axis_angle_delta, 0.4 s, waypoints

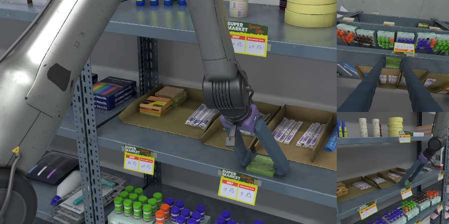R 428 -692 951, 45 -47 -76, 72 69 0, 78. Camera -687 -117 1655, 88 -24 -41, -27 -96 -2

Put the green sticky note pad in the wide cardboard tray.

position: 2.8 2.4 3.7; rotation: -0.93 -0.37 0.00 0.5; gripper: 7.4
